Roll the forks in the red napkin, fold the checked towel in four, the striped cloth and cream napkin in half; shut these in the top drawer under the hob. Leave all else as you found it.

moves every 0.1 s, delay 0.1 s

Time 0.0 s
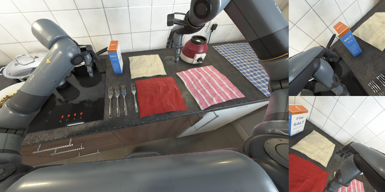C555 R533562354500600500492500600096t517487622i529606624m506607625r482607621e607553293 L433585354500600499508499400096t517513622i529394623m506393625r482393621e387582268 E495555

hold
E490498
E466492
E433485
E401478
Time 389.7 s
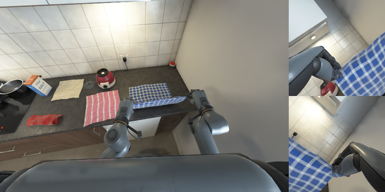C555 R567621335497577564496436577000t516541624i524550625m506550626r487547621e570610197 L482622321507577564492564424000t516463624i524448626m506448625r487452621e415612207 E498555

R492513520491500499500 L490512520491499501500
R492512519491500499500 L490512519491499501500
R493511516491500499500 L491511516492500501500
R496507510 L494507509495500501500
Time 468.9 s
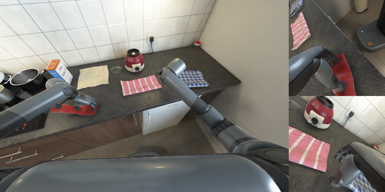C555 R535627373500600500498500600055t516511624i527582624m506583625r484583621e584605277 L404645323464593490411463474061t517491623i527415624m506413625r484415621e374570243 E498555

L519501501500498501500m500498499
L520500501500498500500m500499499
L520500501500498500500m500499500
L520500502m500500501
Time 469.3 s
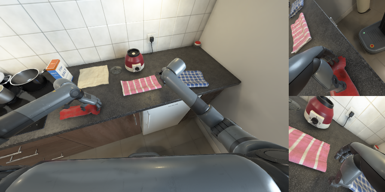C555 R535627373500600500498500600055t516511624i527582624m506583625r484583621e584605277 L412646324464593489412463471062t517492623i527415624m506412624r484415621e375572245 E498555

L521500502500499500500m500501500
L521500502500498500500
L521500502500498500500m500501499
L521500502500498500500m500502500
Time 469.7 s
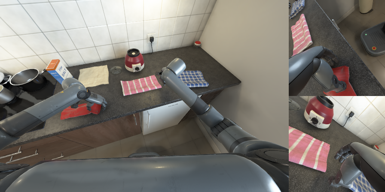C555 R535627373500600500498500600055t516511624i527582624m506583625r484583621e584605277 L422646324464593487413462469061t517492623i527415624m506413625r484415621e377576248 E498555

L522499502
L522500502500498499500
L523500503
L523500503500498500500
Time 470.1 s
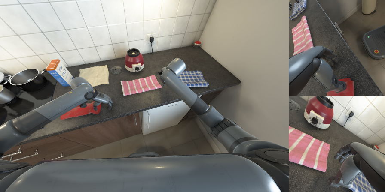C555 R535627373500600500498500600055t516511624i527582624m506583625r484583621e584605277 L431646325465593486413463467060t517492623i527415624m506414625r484415621e379581251 E498555

L523500503
L524500503500498500500
L524500503
L516500503500499500500
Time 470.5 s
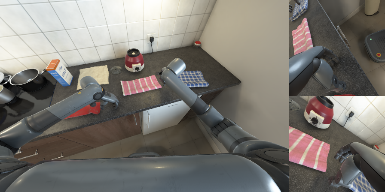C555 R535627373500600500498500600055t516511624i527582624m506583625r484583621e584605277 L442646327465593485415462464060t517492623i527415624m506415625r484415621e383585256 E498555

L506500501
hold
hold
hold
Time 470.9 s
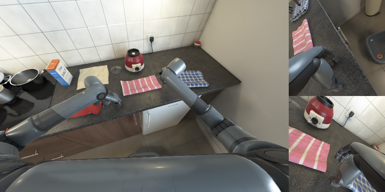C555 R535627373500600500498500600055t516511624i527582624m506583625r484583621e584605277 L444646327465593485415462464060t517492623i527415624m506415625r484415621e385587258 E498555

L500489500500498500500
L500478501500497500500
L500475503500497500500
L499478503500496499500
